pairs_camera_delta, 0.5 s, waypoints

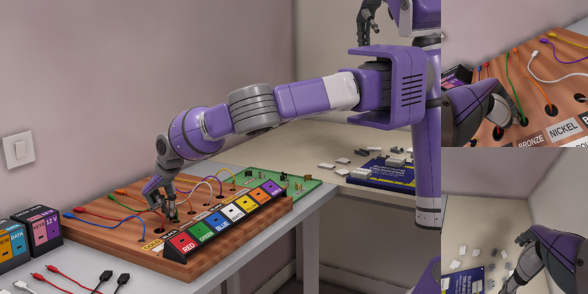R 529 -391 1909, 14 97 -19, -19 21 96, 96, tips 15 -12 123, 21 106 124, 4 106 125, -13 107 122. L -138 177 1431, 29 92 28, 83 -9 -55, 0, tips 15 -39 124, 16 -53 125, 7 -44 66, -10 -41 59. Base. Camera 645, -5 -96 -29

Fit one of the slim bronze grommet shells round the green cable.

R: position x=+0 y=+0 z=+0 rotation rx=-0.4 ry=+0.0 rz=-0.2 thumb thumb_x=+0 thumb_y=+0 thumb_z=+0 | L: position x=+6 y=+0 z=+1 rotation rx=+0.8 ry=+0.3 rz=-1.2 thumb thumb_x=+1 thumb_y=-6 thumb_z=-2 index index_x=+1 index_y=+6 index_z=-2 middle middle_x=+0 middle_y=+0 middle_z=+0 ring ring_x=+0 ring_y=+0 ring_z=+1 | base forward=+0 left=+0 turn_left=+0.0
